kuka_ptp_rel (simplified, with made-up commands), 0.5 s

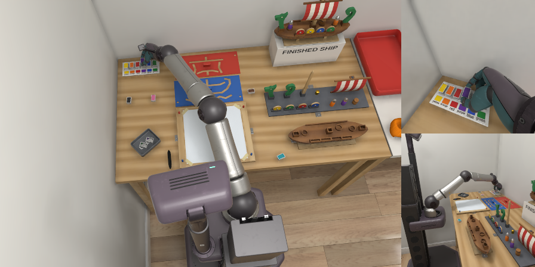R joints -13 59 16 42 5 33 25, 781 343 48, 0 58 -82, 100 0 0, 14, tips 15 28 124, 15 68 125, 7 45 63, -10 42 56, -22 42 51. Torso joints 474. Base. Camera -203 138 1283, 42 -2 -91, -11 -99 -3

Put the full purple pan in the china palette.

PTP_REL {A1 -0.02, A2 0.37, A3 0.01, A4 -0.27, A5 0.01, A6 -0.09, A7 -0.10}
GRIP(0.0)
